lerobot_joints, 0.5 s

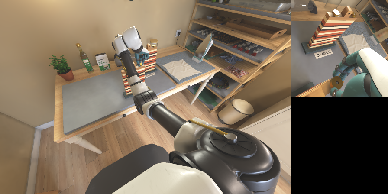R joints 58 -1 73 -31 -103 41, 624 -302 292, 1 1 -100, 58 -81 0, 19, tips 14 29 124, 24 63 126, 7 63 125, -10 41 57, -22 41 52. Torso joints 340. Base. Head -29 49. Camera 81 -40 666, 55 -31 -78, -48 -88 2
{"j1.pos": 58.1, "j2.pos": -1.3, "j3.pos": 73.1, "j4.pos": -31.0, "j5.pos": -103.1, "j6.pos": 41.4, "grip.pos": 20, "thumb_x.pos": 14.1, "thumb_y.pos": 29.0, "thumb_z.pos": 123.8, "index_x.pos": 24.1, "index_y.pos": 63.1, "index_z.pos": 125.8, "middle_x.pos": 6.7, "middle_y.pos": 62.7, "middle_z.pos": 125.2, "ring_x.pos": -9.8, "ring_y.pos": 41.3, "ring_z.pos": 56.8, "little_x.pos": -21.9, "little_y.pos": 41.1, "little_z.pos": 51.8, "t1.pos": 340.4, "forward.pos": 0.0, "left.pos": 0.0, "turn_left.pos": 0.0, "pan.pos": -28.5, "tilt.pos": 48.7}

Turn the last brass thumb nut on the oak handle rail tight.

{"j1.pos": 54.1, "j2.pos": 9.3, "j3.pos": 86.2, "j4.pos": 5.6, "j5.pos": -101.1, "j6.pos": 3.1, "grip.pos": 30, "thumb_x.pos": 14.2, "thumb_y.pos": 24.1, "thumb_z.pos": 124.1, "index_x.pos": 24.1, "index_y.pos": 67.8, "index_z.pos": 126.0, "middle_x.pos": 6.7, "middle_y.pos": 67.3, "middle_z.pos": 125.4, "ring_x.pos": -9.8, "ring_y.pos": 40.8, "ring_z.pos": 57.8, "little_x.pos": -21.4, "little_y.pos": 40.6, "little_z.pos": 52.1, "t1.pos": 340.5, "forward.pos": 0.0, "left.pos": 0.0, "turn_left.pos": 0.0, "pan.pos": -28.5, "tilt.pos": 48.7}
